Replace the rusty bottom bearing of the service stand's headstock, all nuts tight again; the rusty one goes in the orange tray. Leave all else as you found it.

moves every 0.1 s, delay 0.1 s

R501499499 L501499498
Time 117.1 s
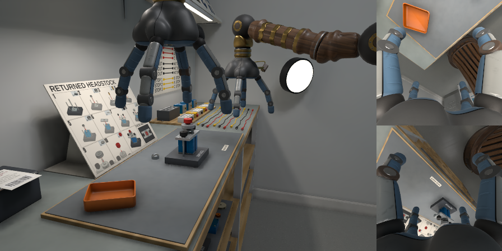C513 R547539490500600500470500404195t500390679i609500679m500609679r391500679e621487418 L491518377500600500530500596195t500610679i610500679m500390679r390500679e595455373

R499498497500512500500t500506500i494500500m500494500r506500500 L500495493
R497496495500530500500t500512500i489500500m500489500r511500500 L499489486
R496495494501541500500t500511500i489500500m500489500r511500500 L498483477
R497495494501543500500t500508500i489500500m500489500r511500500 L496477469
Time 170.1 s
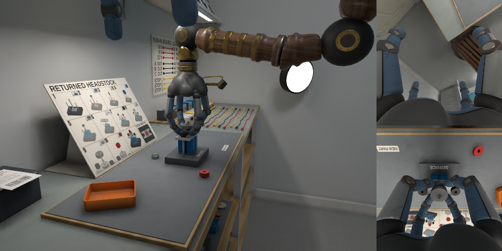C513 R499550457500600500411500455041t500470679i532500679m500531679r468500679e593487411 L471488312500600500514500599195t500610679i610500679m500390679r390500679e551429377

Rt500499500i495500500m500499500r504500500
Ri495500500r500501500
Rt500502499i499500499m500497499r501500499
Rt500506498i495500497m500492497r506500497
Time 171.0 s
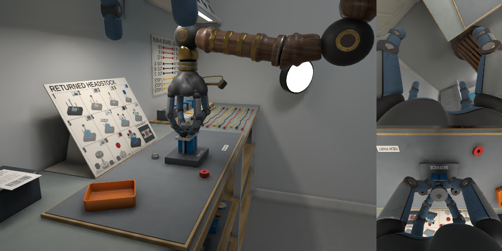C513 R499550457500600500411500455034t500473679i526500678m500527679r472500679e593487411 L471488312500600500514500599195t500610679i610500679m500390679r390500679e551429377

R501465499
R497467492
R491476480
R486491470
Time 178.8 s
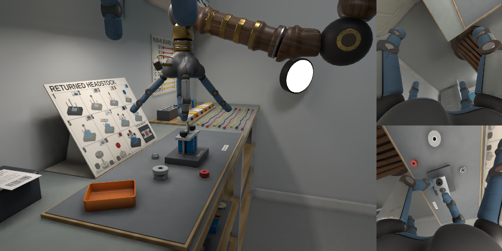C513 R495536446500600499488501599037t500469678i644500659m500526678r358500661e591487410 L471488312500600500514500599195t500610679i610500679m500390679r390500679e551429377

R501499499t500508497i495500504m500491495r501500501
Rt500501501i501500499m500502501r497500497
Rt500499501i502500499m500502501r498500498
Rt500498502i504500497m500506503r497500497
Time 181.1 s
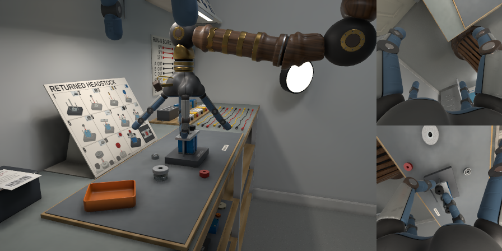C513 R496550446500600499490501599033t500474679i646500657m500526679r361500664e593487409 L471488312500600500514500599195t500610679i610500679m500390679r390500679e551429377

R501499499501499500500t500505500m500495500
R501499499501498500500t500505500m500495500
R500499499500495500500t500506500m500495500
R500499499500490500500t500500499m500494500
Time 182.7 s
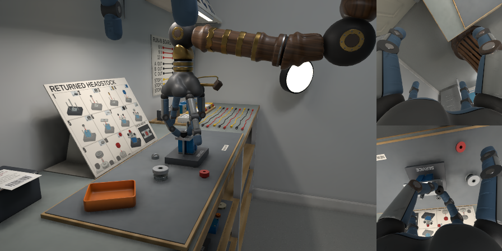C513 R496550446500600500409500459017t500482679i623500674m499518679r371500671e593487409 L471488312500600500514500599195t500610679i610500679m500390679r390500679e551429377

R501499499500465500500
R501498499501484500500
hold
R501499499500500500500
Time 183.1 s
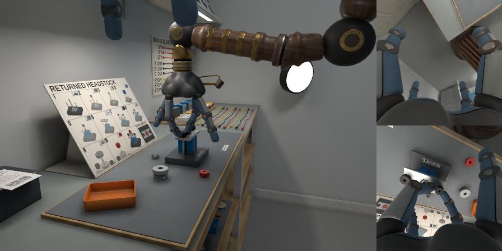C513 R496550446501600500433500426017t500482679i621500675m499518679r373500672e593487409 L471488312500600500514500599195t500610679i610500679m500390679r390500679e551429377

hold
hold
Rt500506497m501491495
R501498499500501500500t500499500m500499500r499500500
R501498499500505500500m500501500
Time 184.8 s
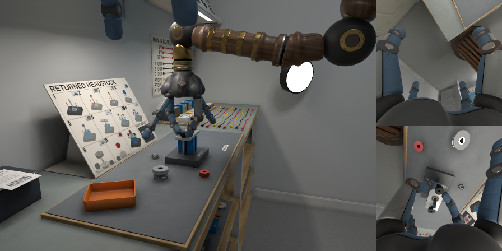C513 R496550446500600500437500577028t500477679i641500662m500524679r360500663e593487409 L471488312500600500514500599195t500610679i610500679m500390679r390500679e551429377

R501499499500546501500i503500497r496500496
R501499499500535501500
R501499498500516500500
hold
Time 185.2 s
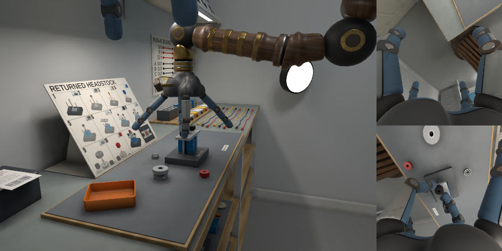C513 R496550447500600500489500599028t500477679i646500658m500524679r355500658e593487409 L471488312500600500514500599195t500610679i610500679m500390679r390500679e551429377

hold
hold
Rt500505500m500496500
hold
R501499499500499500500t500505500m500495500
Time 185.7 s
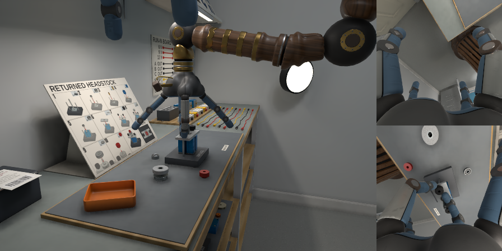C513 R496550446500600500490500599024t500479679i646500657m500523679r354500658e593487409 L471488312500600500514500599195t500610679i610500679m500390679r390500679e551429377

R501499499500498500500t500500499m500495500
R501499500500495500500t500501500m500499500
R501499499500490500500t500505498i498500502m500495497r501500501
R501499499500476500500t500510495i493500506m501490494r506500505
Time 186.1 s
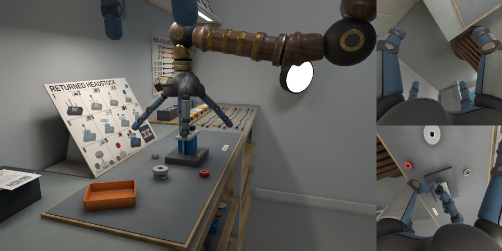C513 R496550446500600499484501599020t500480680i646500657m499520679r354500658e593487409 L471488312500600500514500599195t500610679i610500679m500390679r390500679e551429377

R501499499500461500500t500512494i492500506m501486492r508500506
R501499499500455500500i492500506r508500506
R501498499500454500500i492500506r508500506
R500498499500454500500i492500505r508500505
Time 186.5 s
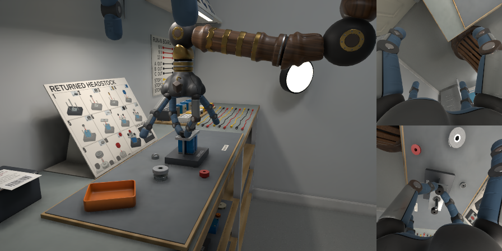C513 R496550446501600499432501573017t500482679i637500665m500519678r363500664e593487409 L471488312500600500514500599195t500610679i610500679m500390679r390500679e551429377

R500499499500454501500i492500505r508500505
R501498499500455501500i492500505r508500505
R501498499501455500500i492500505r507500504
R500499499501454500500i491500505r507500504
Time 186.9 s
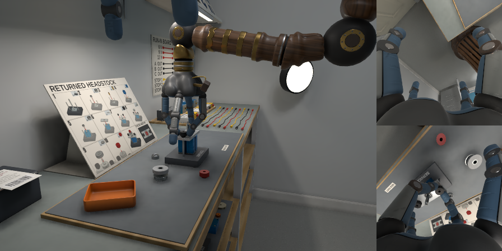C513 R496550446500600499401500511017t500482679i627500671m500519678r373500671e593487409 L471488312500600500514500599195t500610679i610500679m500390679r390500679e551429377

R500498499500454500500i491500504r507500504
R501498499500454500500i493500503
R501499499500454500500i496500502r506500503
R501498499500465500500
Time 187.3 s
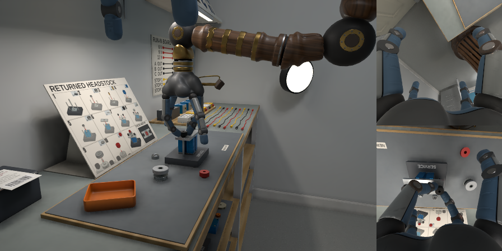C513 R496550447501600500418500443017t500482679i617500676m500519678r380500675e593487409 L471488312500600500514500599195t500610679i610500679m500390679r390500679e551429377

R501498499501484500500
hold
hold
Rt500507496m500490495
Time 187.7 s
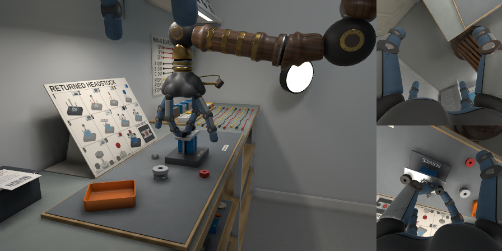C513 R496550447501600500433501426017t500482679i616500677m500519678r383500676e593487409 L471488312500600500514500599195t500610679i610500679m500390679r390500679e551429377

R501499499500501500500t500503499m500496499
R501499499500505500500t500499500m500501500
R501499499500511500500t500499500
R501499499500525500500t500498499m500502499
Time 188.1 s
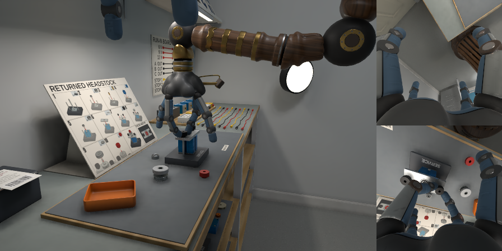C513 R496550447501600500429501430020t500481679i616500677m500521679r384500676e593487409 L471488312500600500514500599195t500610679i610500679m500390679r390500679e551429377

R501499499500539500500t500498499m500502499
R501499498500545501500t500497500m500503500
R501499498500546501500
R501499499500546500500t500498500i511500494m500501500r489500495
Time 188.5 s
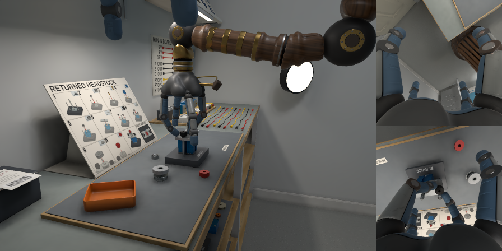C513 R496550446500600500402500481026t500478679i616500677m500523678r384500676e593487409 L471488312500600500514500599195t500610679i610500679m500390679r390500679e551429377

R500499499500545500500i517500491r480500489
R500499499500545500500t500499500i517500490r480500488
R501499499500546500500i515500490r484500489
R501499499500546500500i513500491r490500492
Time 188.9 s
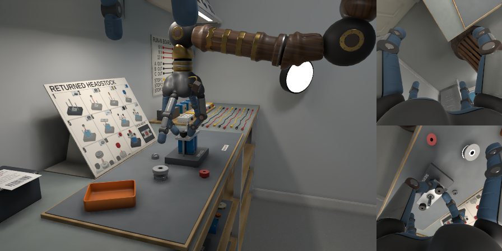C513 R495550447501600500413501550027t500477679i633500668m500524678r364500665e593487409 L471488312500600500514500599195t500610679i610500679m500390679r390500679e551429377

R501499499500546501500i510500493r494500494
R501499499500546501500i506500495m500500501r497500497
R502499499500546500500
R501499499500535500500i502500498
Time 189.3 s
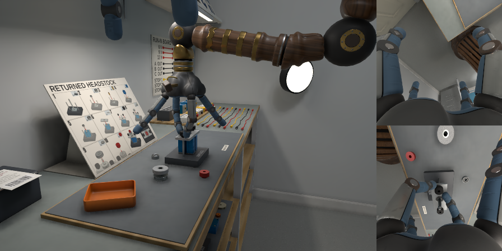C513 R496550447500600500459500591028t500476679i644500659m500524678r359500662e593487409 L471488312500600500514500599195t500610679i610500679m500390679r390500679e551429377

R501499498500516500500i503500497r495500496
hold
hold
hold
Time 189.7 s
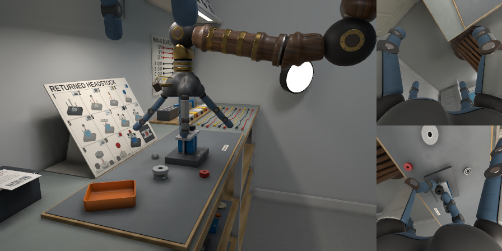C513 R496550446500600500490500600028t500476679i643500660m500524679r355500658e593487409 L471488312500600500514500599195t500610679i610500679m500390679r390500679e551429377

Rt500505500i503500497m500494500
hold
R501499499500499501500t500505500m500494499
R501499499500498500500t500501499i503500497m500497498
R501499499500495500500t500504497i502500498m500492495r502500502
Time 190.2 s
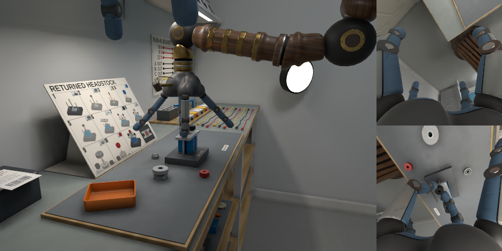C513 R496550446500600500489500599020t500480679i643500661m500520680r354500657e593487409 L471488312500600500514500599195t500610679i610500679m500390679r390500679e551429377

R500499499500490500500t500508495i498500502m500487493r506500505
R501498499500475500500t500510495i494500505m500484492r508500506
R501498499500461500500i492500506m501485492r508500506
R501498499500455500500i492500506r508500506
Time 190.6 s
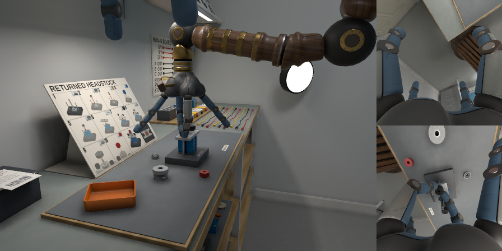C513 R496550446500600499469501595018t500481678i639500663m500518679r360500662e593487409 L471488312500600500514500599195t500610679i610500679m500390679r390500679e551429377

R501498499500454500500i494500504r508500506
R501498499500454500500i494500504r508500505
R501498499500455500500i495500503m500486492r508500505
R501498499500455500500i495500503r508500505
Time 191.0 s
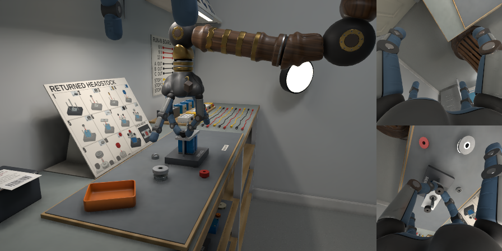C513 R496550447500600499415501552018t500481678i630500670m500518679r369500669e593487409 L471488312500600500514500599195t500610679i610500679m500390679r390500679e551429377

R501498498500454500500i496500502r508500505
R501498498501454500500i496500502r507500504
R501498499501454500500i496500502
R501498499500454500500i496500502
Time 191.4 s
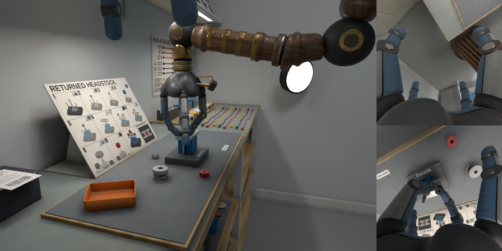C513 R496550446501600499400501493018t500481678i625500673m500518679r378500674e593487409 L471488312500600500514500599195t500610679i610500679m500390679r390500679e551429377

R501498499500455500500i496500502r502500501
R501498499500465500500
R501498499500484500500i497500501
hold
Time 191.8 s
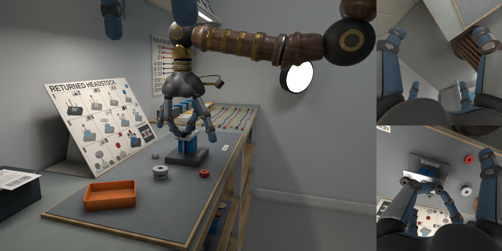C513 R496550446501600500427500431018t500481678i621500675m500518679r381500676e593487409 L471488312500600500514500599195t500610679i610500679m500390679r390500679e551429377

Ri497500501r501500500
hold
hold
Ri499500501r502500500
hold
R502497499
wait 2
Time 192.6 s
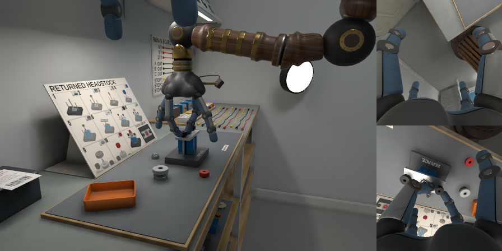C513 R496550446501600500432500426018t500481678i616500677m500519679r385500677e593487409 L471488312500600500514500599195t500610679i610500679m500390679r390500679e551429377

Rt500507496m501489494
Rt500502499m500496498
R501498499500504500500t500499500m500501500
R501498499500510500500t500499500m500501500
R501498499500525500500t500498500m500501500
R501499499500539500500t500497500m500502499
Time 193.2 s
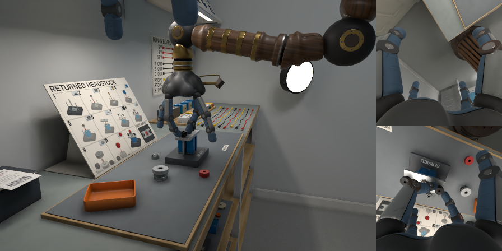C513 R496549446501600500427500432021t500480678i616500677m500521680r385500677e593487409 L471488312500600500514500599195t500610679i610500679m500390679r390500679e551429377

R500499499500545500500t500498500i502500499m500503499r498500499
R500499499500546500500
R501499499500546500500i507500497r493500497
R501499499500546500500t500499500i517500490r486500492
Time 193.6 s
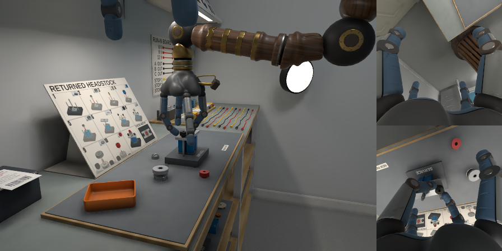C513 R496549447501600499401501490026t500478678i617500677m500523678r384500676e593487410 L471488312500600500514500599195t500610679i610500679m500390679r390500679e551429377

R501499498500546500500i517500490r483500490
R501499498500546500500i515500490r485500491
R501499499501545500500i512500491r485500490
R501499499501545500500i508500493r489500492
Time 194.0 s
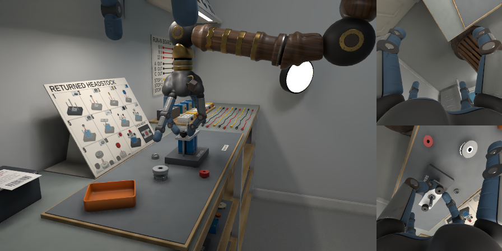C513 R496549446501600499418501558028t500477678i636500666m500524679r366500666e593487409 L471488312500600500514500599195t500610679i610500679m500390679r390500679e551429377

R501499499500546501500i506500494r493500494
R501499499500546501500i504500496
R501499499500535500500i505500496r498500498
R501499499500516500500
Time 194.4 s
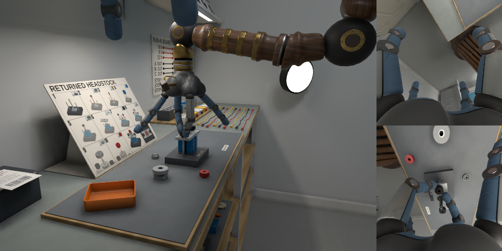C513 R496549446500600500476500597028t500477678i641500662m500524679r355500658e593487409 L471488312500600500514500599195t500610679i610500679m500390679r390500679e551429377

Ri505500496
Ri502500498
hold
R501499499500500500500
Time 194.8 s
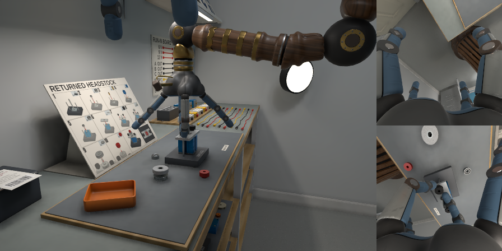C513 R496549447500600500490500600028t500477678i645500658m500524679r354500657e593487409 L471488312500600500514500599195t500610679i610500679m500390679r390500679e551429377

Rt500502500m500498500
Rt500504500m500496500
R501499499500499500500t500504500m500496500
Rt500499500m500495500
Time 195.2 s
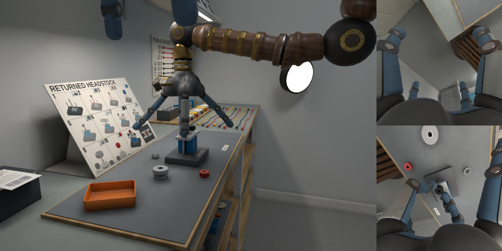C513 R496549447500600500490500600024t500479679i644500660m500523679r354500657e593487409 L471488312500600500514500599195t500610679i610500679m500390679r390500679e551429377

R501499499500498500500m500495500
R501499499500495500500t500501500m500499500
R501499499500490500500t500506498i501500499m500495496r502500502
R501499498500476500500t500509496i497500503m500490494r506500505
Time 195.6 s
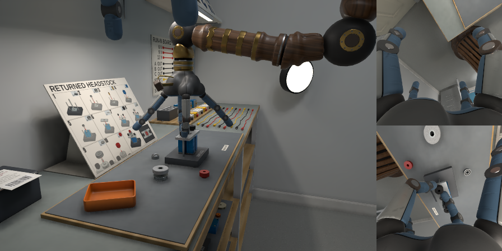C513 R496549447500600499484501599021t500478679i644500660m500519679r354500657e593487409 L471488312500600500514500599195t500610679i610500679m500390679r390500679e551429377

R501499498500461500500t500509496i492500506m501489494r508500506
R501499499500455500500t500509496i491500507m501487493r508500506
R501498499500454500500t500509495i492500506m501486492r508500506
R501498499500454501500i492500505r508500505
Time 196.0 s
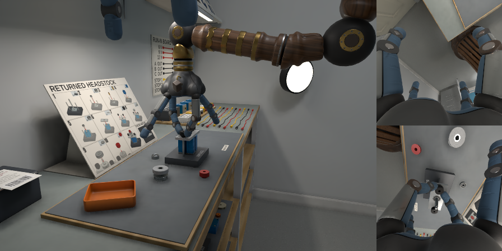C513 R496549446501600499432501573019t500481679i635500667m499519678r363500664e593487409 L471488312500600500514500599195t500610679i610500679m500390679r390500679e551429377

R501499499500455501500i493500505r508500505
R501498499501455500500i493500504r508500505
R501498499501454500500i494500503r507500504
R501499499500454500500i498500501r507500504
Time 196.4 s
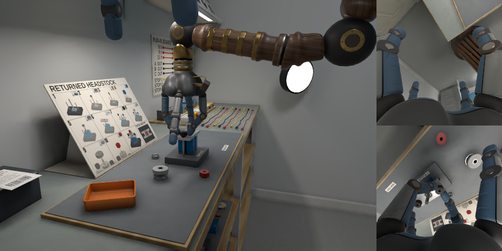C513 R496549447500600500401500511018t500481678i626500673m500519678r373500671e593487409 L471488312500600500514500599195t500610679i610500679m500390679r390500679e551429377

R501499498500454500500i496500502r507500504
R501498499500454500500
R501498499501455500500i496500502r506500503
R501499499501465500500i497500501
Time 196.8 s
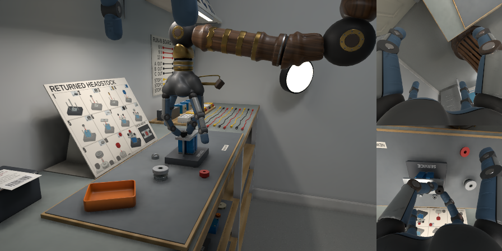C513 R496549447500600499413500451019t500481678i622500675m499519678r380500675e593487409 L471488312500600500514500599195t500610679i610500679m500390679r390500679e551429377

R501499499500484500500
R501498499500497500500i497500501
Ri496500501r501500501
hold
Rt500504498i501500500m501493497
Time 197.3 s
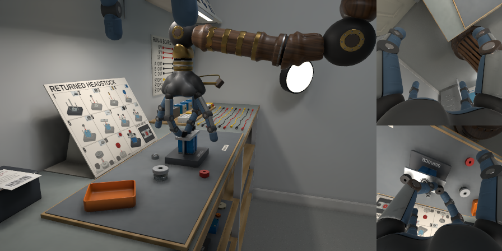C513 R496549447500600500433500426018t500481678i615500677m499519678r384500677e593487409 L471488312500600500514500599195t500610679i610500679m500390679r390500679e551429377

Rt500499500i503500499m499500500r500500499
R501499499500502500500m500501500
R501499499500506500500t500499500m500501500
R501499499500517500500t500498499m500502499r499500500
R501499499500533500500
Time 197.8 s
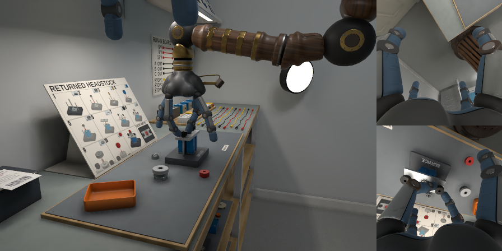C513 R496549447500600500431500428022t500479678i618500676m499521679r385500676e593487409 L471488312500600500514500599195t500610679i610500679m500390679r390500679e551429377

R501499499500543500500t500499500
R501499499500546500500t500499501i513500493m500501501r487500493
R501499499500546500500i517500490m500501501r483500491
R501499499500546500500i516500490r483500490
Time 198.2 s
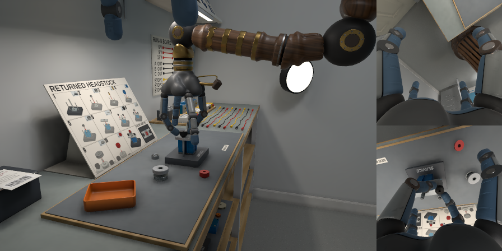C513 R496549447500600500402500481026t500477678i621500674m499523678r381500675e593487409 L471488312500600500514500599195t500610679i610500679m500390679r390500679e551429377

R501499498500546500500t500499500i514500490r486500490
R501499498500546500500i511500492r488500490
R501499499500545500500i508500494r491500493
R501499499500545500500i504500497m501501500
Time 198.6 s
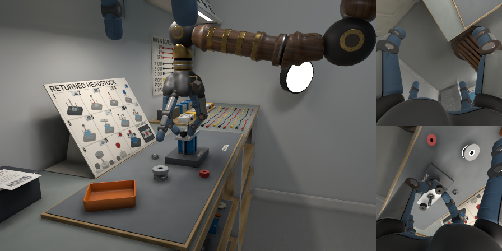C513 R496549446500600500414501550027t500476679i642500661m499523679r360500662e593487409 L471488312500600500514500599195t500610679i610500679m500390679r390500679e551429377

R501499499500546500500r497500498
R501499499500546501500
R501499499500542501500i501500499
R501499499500526500500i502500498
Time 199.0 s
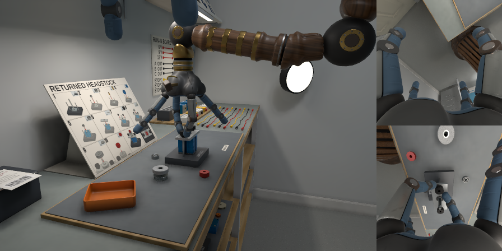C513 R496549447500600500467500595028t500476678i644500659m500524679r354500657e593487409 L471488312500600500514500599195t500610679i610500679m500390679r390500679e551429377

hold
hold
hold
R501499499500500500500
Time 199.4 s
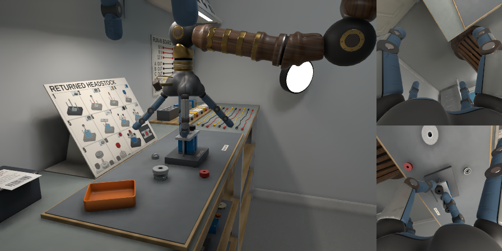C513 R496549447500600499490501600028t500476678i644500659m500524679r354500657e593487409 L471488312500600500514500599195t500610679i610500679m500390679r390500679e551429377

Rt500502500i502500498m500497500
Rt500504500m500495500
R501499499500499500500t500504500
Rt500502500m500495500
R501499499500498500500m500499500
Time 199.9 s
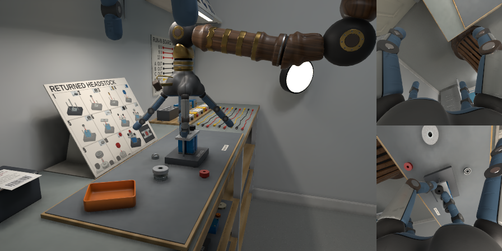C513 R496549447500600499490501599022t500479679i643500660m500520679r354500657e593487409 L471488312500600500514500599195t500610679i610500679m500390679r390500679e551429377

R501499499500495500500t500504498i502500498m500494497r502500502
R501499499500490500500t500508496i498500501m500489493r506500505
R501499499501476501500t500510494i494500505m500485491r507500506
R501499498501461501500i493500506r508500506
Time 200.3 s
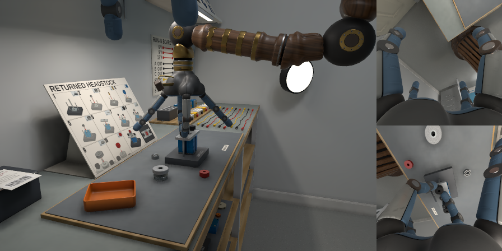C513 R496549447500600499481501598020t500480679i641500662m500519679r356500659e593487409 L471488312500600500514500599195t500610679i610500679m500390679r390500679e551429377

R501498499500455500500t500510495i494500504r508500506
R501498499500454499500t500509496i495500503m503486493r508500506
R501498499500454500500i495500503r508500505
R501498499500454500500i493500505r508500505
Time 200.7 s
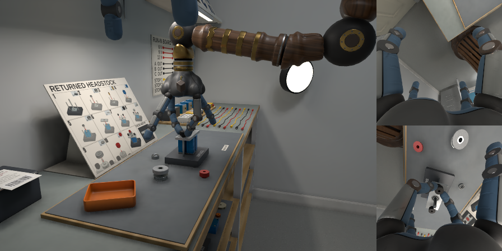C513 R496550447500600499425501567018t500481678i631500669m499518678r366500667e593487409 L471488312500600500514500599195t500610679i610500679m500390679r390500679e551429377

R501499499500455500500i492500505m502486492r508500505
R501499498500455500500i496500502r508500505
R501498498501454500500i501500499r507500504
R501499499501454500500i499500500m503486492
